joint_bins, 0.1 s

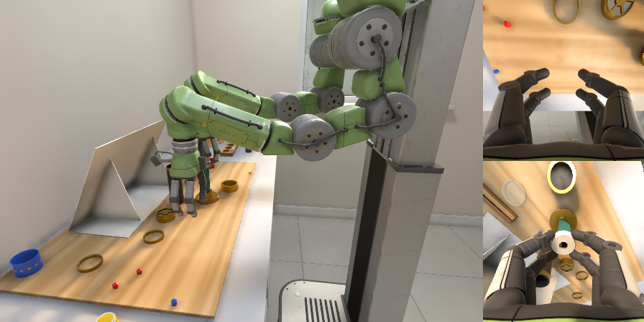R joints -27 1 72 39 59 -147 -57, 502 17 952, 0 0 -100, -80 60 0, 23, tips 18 -20 146, 18 20 145, -18 17 146, -18 -17 145. L joints 10 -25 85 51 122 145 -159, 467 265 925, 0 0 -100, -2 -100 0, 43, tips 19 30 146, 18 -30 147, -18 -30 147, -18 30 146. Torso joints 719. Base. Camera 241 830 1260, 15 -93 -34, -99 -15 -2

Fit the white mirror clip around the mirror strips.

128 128 128 128 128 128 128 50 128 127 128 128 130 128 128 130 128 128 127 128 128 128 128 128 128 128 128 88 128 128 128 128 128 128 128 128 128 128 128 128 128 128 128 128
